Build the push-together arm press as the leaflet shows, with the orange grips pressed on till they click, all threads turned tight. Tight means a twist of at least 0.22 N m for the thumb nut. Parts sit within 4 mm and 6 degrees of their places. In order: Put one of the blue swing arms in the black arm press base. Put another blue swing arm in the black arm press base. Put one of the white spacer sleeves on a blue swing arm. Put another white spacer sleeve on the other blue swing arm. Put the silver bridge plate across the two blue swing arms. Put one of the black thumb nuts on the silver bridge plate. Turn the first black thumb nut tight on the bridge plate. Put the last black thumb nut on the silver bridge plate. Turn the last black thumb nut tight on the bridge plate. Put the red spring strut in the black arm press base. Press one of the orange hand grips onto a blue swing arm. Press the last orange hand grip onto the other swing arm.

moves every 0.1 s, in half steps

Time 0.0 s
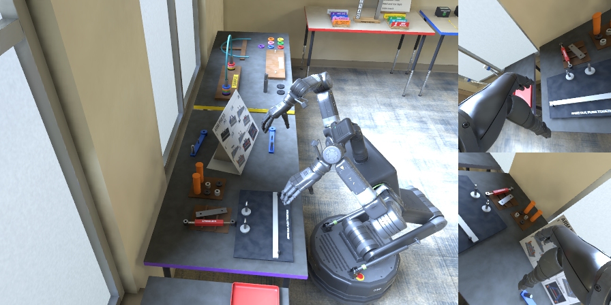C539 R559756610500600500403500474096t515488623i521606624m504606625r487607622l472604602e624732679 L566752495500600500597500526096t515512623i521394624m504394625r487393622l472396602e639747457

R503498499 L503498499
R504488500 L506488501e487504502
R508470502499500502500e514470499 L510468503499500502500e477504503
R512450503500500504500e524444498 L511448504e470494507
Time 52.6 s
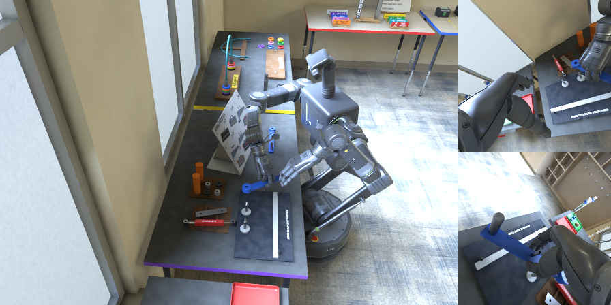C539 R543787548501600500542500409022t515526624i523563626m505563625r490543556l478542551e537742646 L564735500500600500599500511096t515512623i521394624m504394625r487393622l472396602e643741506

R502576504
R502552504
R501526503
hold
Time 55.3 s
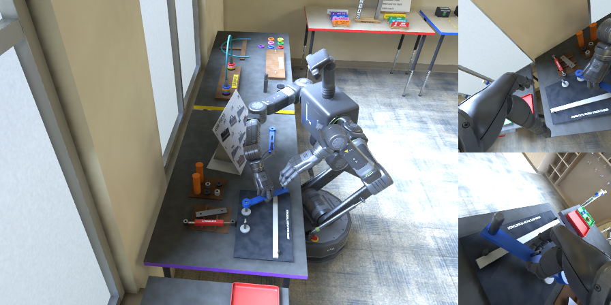C539 R544808548503600502542500409022t515526624i523563626m505563625r490543556l478542551e538755645 L564735500500600500599500511096t515512623i521394624m504394625r487393622l472396602e643741506

R503506502501500498500
R503508502
R501506503499500497500
R499508502499500497500
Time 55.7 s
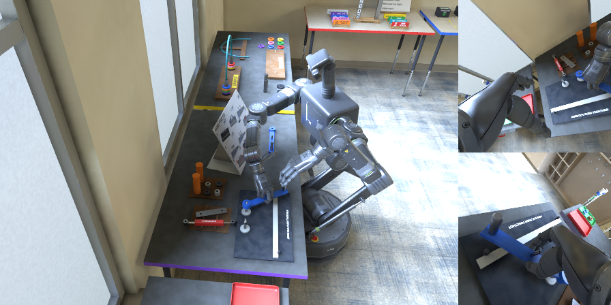C539 R544810547505600502542500409022t515526624i523563626m505563625r490543556l478542551e539757644 L564735500500600500599500511096t515512623i521394624m504394625r487393622l472396602e643741506

R501506503e505502491
R502508504501500498500e507500492
R501506503
R499508502501500498500
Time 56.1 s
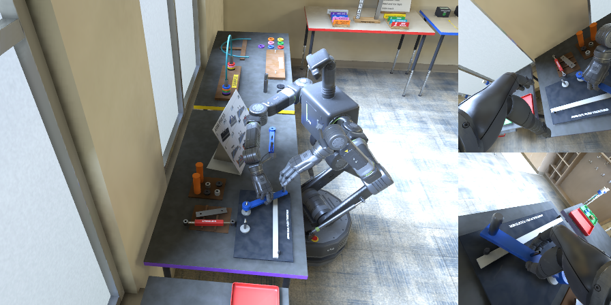C539 R544812547506600503542500409022t515526624i523563626m505563625r490543556l478542551e539757644 L564735500500600500599500511096t515512623i521394624m504394625r487393622l472396602e643741506

R501508503
R501506503
R501502503
hold
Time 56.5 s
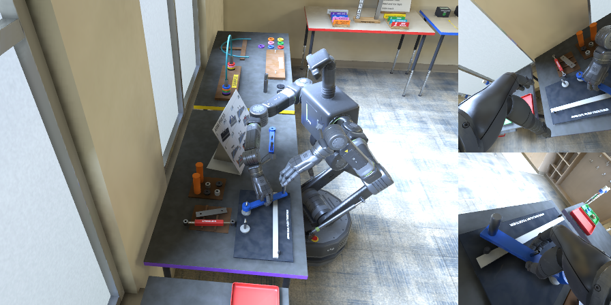C539 R544814547506600503542500409022t515526624i523563626m505563625r490543556l478542551e540759643 L564735500500600500599500511096t515512623i521394624m504394625r487393622l472396602e643741506

hold
hold
R501500503
R501506503499500502500
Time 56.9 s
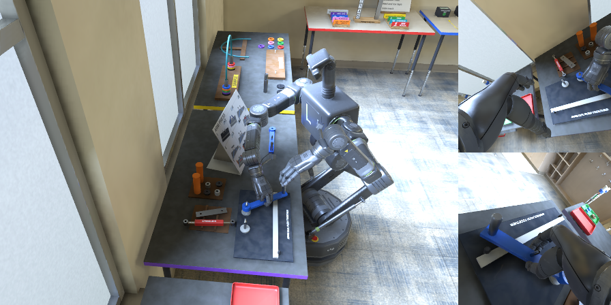C539 R544815547506600503542500409022t515526624i523563626m505563625r490543556l478542551e540759643 L564735500500600500599500511096t515512623i521394624m504394625r487393622l472396602e643741506

R502510504498500503500
R504508505498500503500
R504508505498500503500
R502508504498500503500
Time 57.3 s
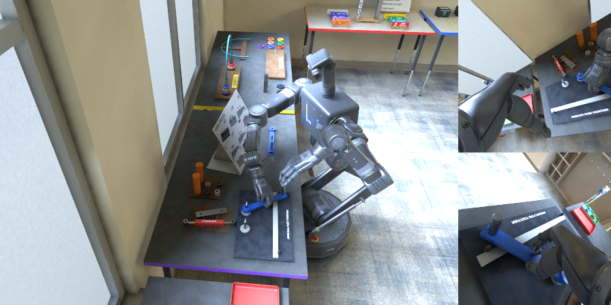C539 R544818548504600502542500409022t515526624i523563626m505563625r490543556l478542551e540760644 L564735500500600500599500511096t515512623i521394624m504394625r487393622l472396602e643741506

R500506507497494505500
R498504511497490505500
R499500509497492505500
hold
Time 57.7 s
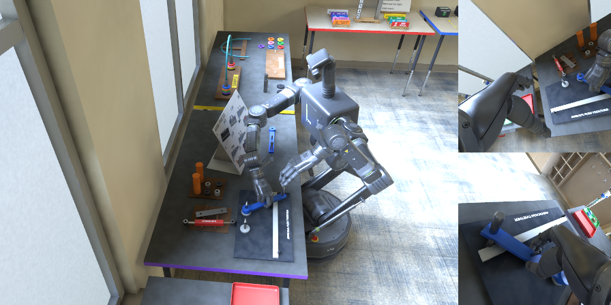C539 R544819548501600500546499411022t515526624i523563626m505563625r490543556l478542551e539761645 L564735500500600500599500511096t515512623i521394624m504394625r487393622l472396602e643741506

hold
hold
R500496504t501516496i499490497m500494498
Rt500499500i500499500m500499500
Ri500501500m500501500
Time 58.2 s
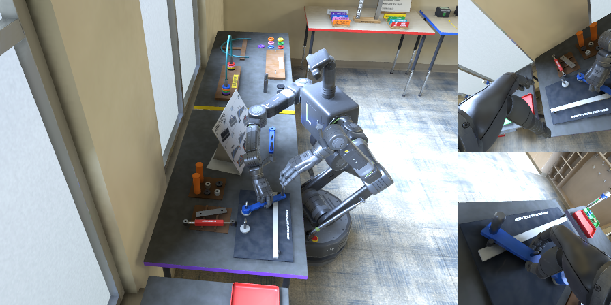C539 R544819548501600500546499411025t515525625i523565626m505565626r490543556l478542551e539761645 L564735500500600500599500511096t515512623i521394624m504394625r487393622l472396602e643741506

Rt500499500i500501500m500501500
Rt500498499i500501499m500501499
R502494504t500497499i499502499m500502499
R502482504t500493500i500509499m500508499r500498504l501498502
R501464503i500511500m500510500l500499503
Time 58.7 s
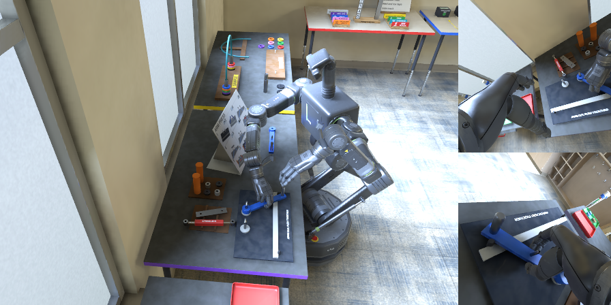C539 R543818549500600500546500411033t515521624i523569625m505569625r490543556l478542551e538761646 L564735500500600500599500511096t515512623i521394624m504394625r487393622l472396602e643741506

R500448504t500497500i501506500m501506500r500498507l501498505
R499438509r500500504l500499504e491460504
R495424523r500500504
R490408536i500499500r500500502l500500502
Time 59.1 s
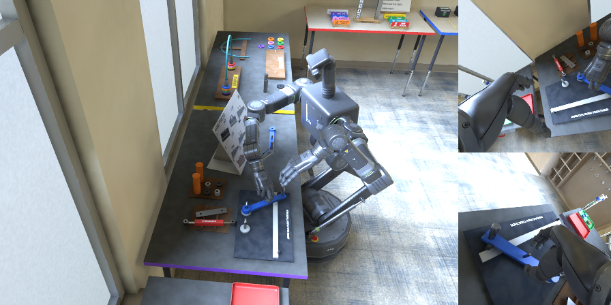C539 R543807550500600500546500411042t515519624i524576625m506575625r490541563l478540557e536754648 L564735500500600500599500511096t515512623i521394624m504394625r487393622l472396602e643741506

R487398546r500500502
R488396547r500500502l501500502
R489404545e483446532
R491418539r500499501e489452526
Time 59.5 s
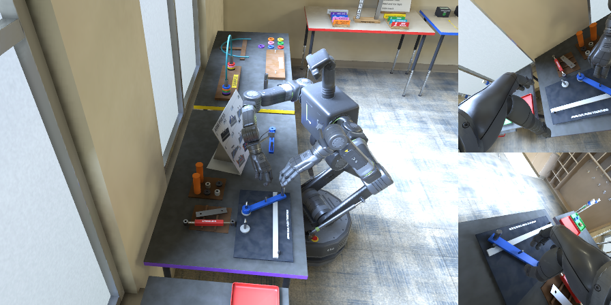C539 R540788558500600499546499411042t515519624i523575625m506575625r490541565l479540559e531744656 L564735501500600500599500511096t515512623i521394624m504394625r487393622l472396602e643741506

R491440530
R494464522
R498484515
hold
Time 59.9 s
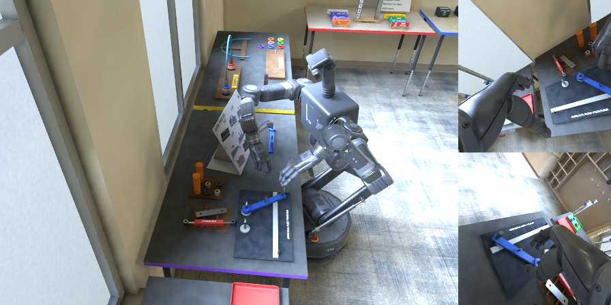C539 R539780563500600500546500411041t515519624i523575625m506575625r490540566l479540559e530739660 L564735500500600500599500511096t515512623i521394624m504394625r487393622l472396602e643741506

hold
R502496501
hold
B500502499
B501506498
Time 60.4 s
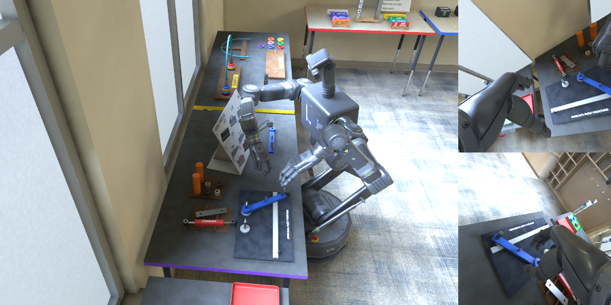C539 R539779563501600500546499411041t515519624i523575625m506575625r490540566l479540559e530739660 L564735500500600500599500511096t515512623i521394624m504394625r487393622l472396602e643741506

B503513496
B504520495
B505528493
B506534491
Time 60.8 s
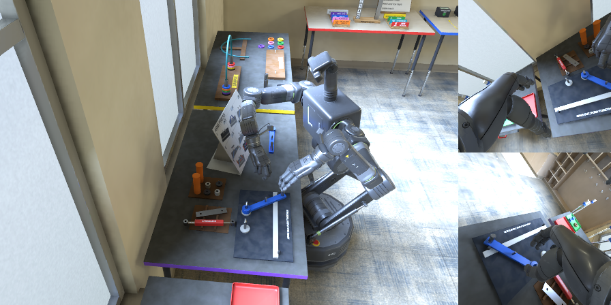C539 R538780555501600500544500410041t515519624i523575625m506575625r490540566l479540559e531739653 L563735492500600500600500510096t515512623i521394624m504394625r487393622l472396602e642741498

B508540489
B509544487
B510548486
B511554485
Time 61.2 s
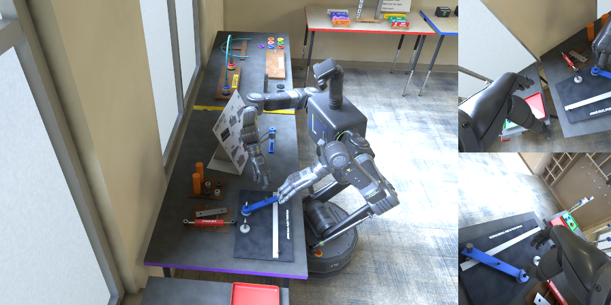C539 R537779539500600500541500409041t515519624i523575625m506575625r490540566l479540559e534739639 L559735476500600500600500506096t515512623i521394624m504394625r487393622l472396602e639741480

B511557484
B512560483
B512562483
B512563483
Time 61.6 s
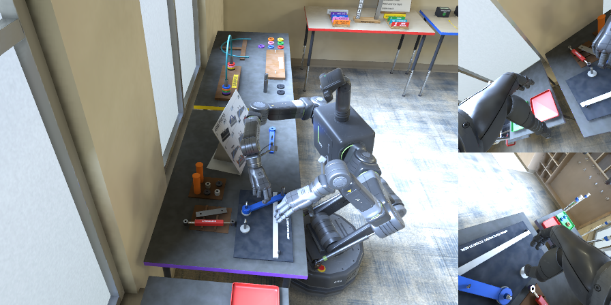C539 R535780518500600500536500407041t515519624i523575625m506575625r490540566l479540559e536739619 L554735453500600500600500501096t515512623i521394624m504394625r487393622l472396602e634741454

B512563482
B513562482
B513561482
B512558484
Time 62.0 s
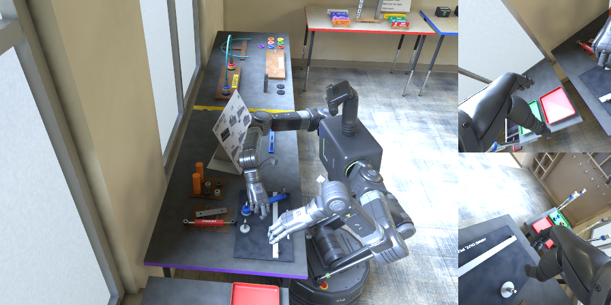C539 R532780497500600500531500405041t515519624i523575625m506575625r490540566l479540559e538739597 L547735431500600500600500496096t515512623i521394624m504394625r487393622l472396602e626741428

B511555485
B510553485
B509548486
B508544488
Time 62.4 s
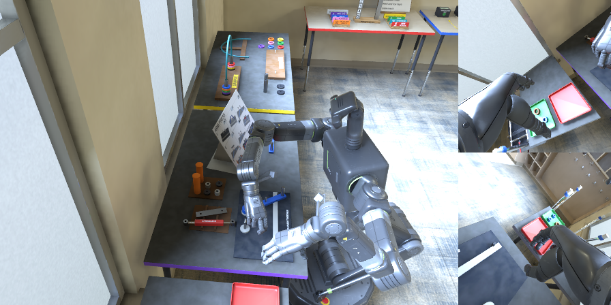C539 R529780480500600500527500404041t515519624i523575625m506575625r490540566l479540559e539739579 L541735413500600500600500491096t515512623i521394624m504394625r487393622l472396602e620741406

B507538490
B506532491
B505525492
B504519494
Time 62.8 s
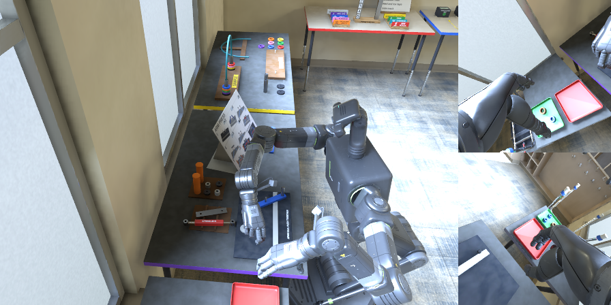C539 R526780470500600500525500403041t515519624i523575625m506575625r490540566l479540559e539739568 L537735403500600500599500489096t515512623i521394624m504394625r487393622l472396602e615741392

B503512497
hold
hold
hold
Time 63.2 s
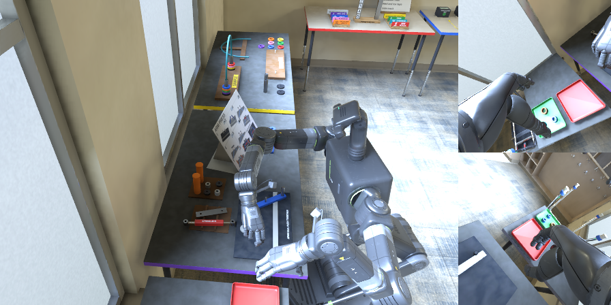C539 R526779468500600500525500403041t515519624i523575625m506575625r490540566l479540559e539739565 L536735402500600500599500489096t515512623i521394624m504394625r487393622l472396602e614741389

hold
hold
hold
hold
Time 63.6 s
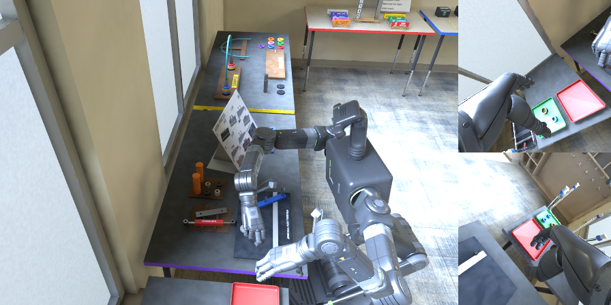C539 R526780468500600500525500403041t515519624i523575625m506575625r490540566l479540559e539739565 L536735401500600500599500489096t515512623i521394624m504394625r487393622l472396602e614741390

hold
hold
R507500523500506500500
R512502547500512500500 L502498501
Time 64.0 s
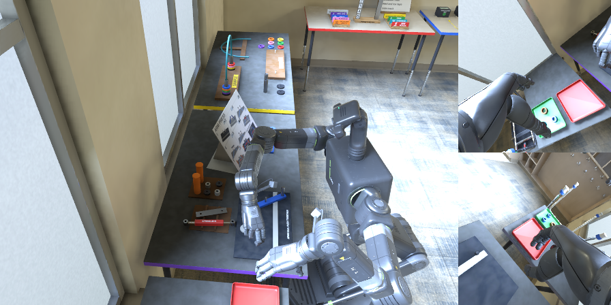C539 R526780470500600500522500403041t515519624i523575625m506575625r490540566l479540559e539739566 L536735401500600500599500489096t515512623i521394624m504394625r487393622l472396602e614741389

R516506582500520500500
R520510606500526500500e499482618
R524512619500532500500
R527512626500534500500
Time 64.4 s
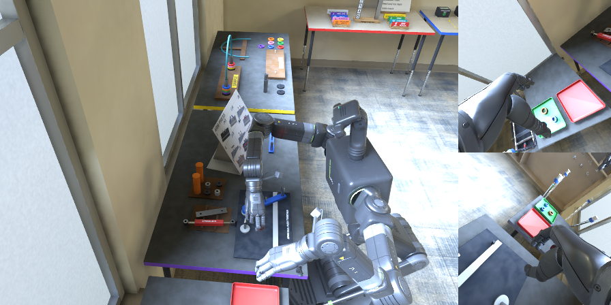C539 R529782490500600499504499400041t515519624i523575625m506575625r490540566l479540559e538736588 L536735402500600500599500488096t515512623i521394624m504394625r487393622l472396602e614741389

R527512626500534500500
R527512626501532498500e538486623
R525512625501532498500e548484618
R527512626501532498500
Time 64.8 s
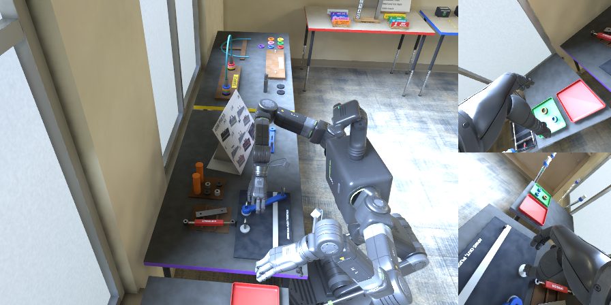C539 R534785514500600499482499402041t515519624i523575625m506575625r490540566l479540559e545733613 L536735401500600500599500489096t515512623i521394624m504394625r487393622l472396602e614741389

R527512626500534500500
R525512625500532500500
R523512624503532499500
R525514625503532499500e597516603
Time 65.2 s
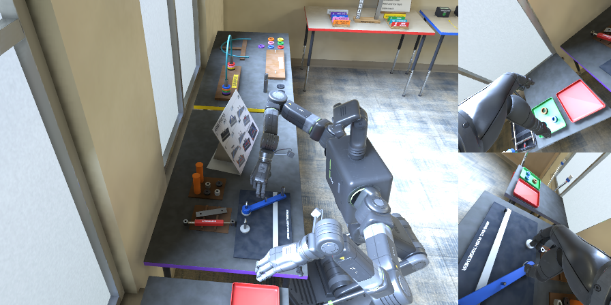C539 R539787538500600499461499408041t515519624i523575625m506575625r490540566l479540559e560735636 L537735401500600500599500489096t515512623i521394624m504394625r487393622l472396602e614741389

R525514625501534498500e608522596
R525512625500534500500e621528589
R524512627501534498500
R526512628503532499500
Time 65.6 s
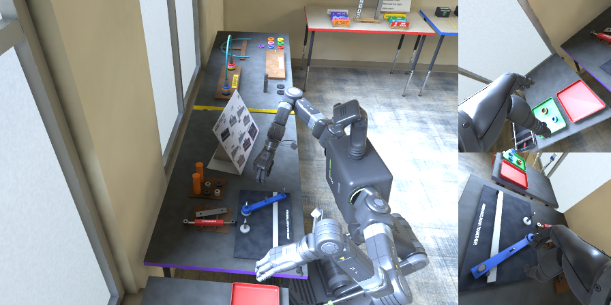C539 R543790562500600499441499419041t515519624i523575625m506575625r490540566l479540559e582741654 L536735401500600500599500489096t515512623i521394624m504394625r487393622l472396602e614741389

R526514628501532498500
R525514625500532500500
R523514624500534500500
R523512624503534499500e646546509
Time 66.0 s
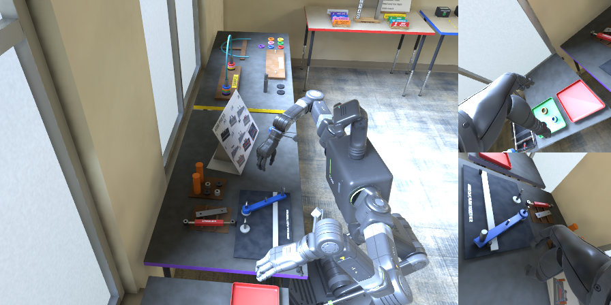C539 R548793587500600499424499434041t515519624i523575625m506575625r490540566l479540559e613750663 L537735402500600500599500489096t515512623i521394624m504394625r487393622l472396602e614741389

R523512624503532499500e637544494
R523512624501532498500e631544484
R524512627500534500500e620534472
R524514627500534500500e604530467
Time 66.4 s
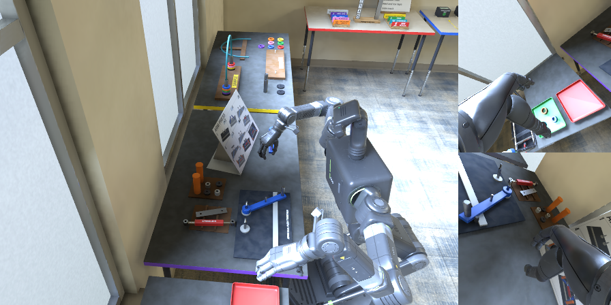C539 R552796611500600499412499453041t515519624i523575625m506575625r490540566l479540559e639758660 L537735402499600500599501489096t515512623i521394624m504394625r487393622l472396602e614741389

R522514626502534501500e586526466
R522514623503532499500e572518469
R522512623501532498500e557514471
R524514627501534498500e549510473
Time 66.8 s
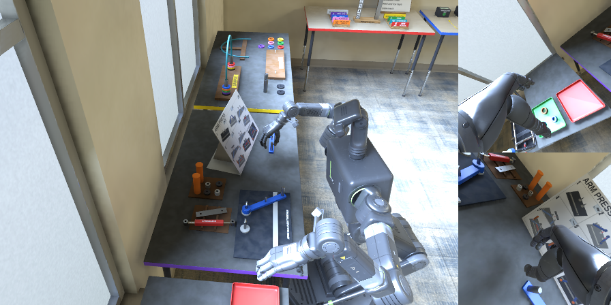C539 R557798635500600499404500473041t515519624i523575625m506575625r490540566l479540559e654762654 L537735402499600500599501489096t515512623i521394624m504394625r487393622l472396602e614741389

R524514627500534500500e538512476
R523514624502534501500e533506480
R521514625502534501500e520506486
R523518621501532498500e509504494
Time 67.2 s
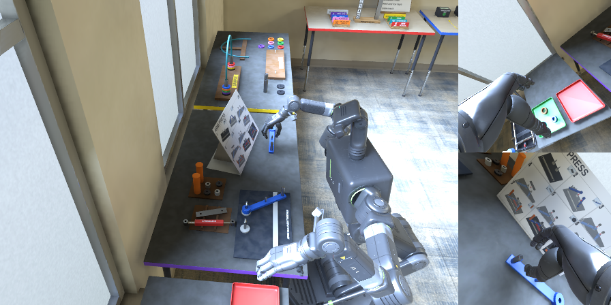C539 R561801659499600499400499496041t515519624i523575625m506575625r490540566l479540559e661764650 L537735402499600500599501489096t515512623i521394624m504394625r487393622l472396602e614741389

R521528616501530498500e505506496
R519538600501528498500e501506498
R512550573503520499500
R504546540502510501500
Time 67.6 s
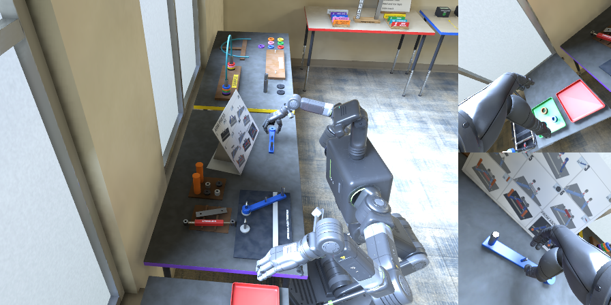C539 R565809677500600499401500512041t515519624i523575625m506575625r490540566l479540559e661765649 L537734402499600500599501489096t515512623i521394624m504394625r487393622l472396602e614741389

R501532514502504501500
hold
hold
hold
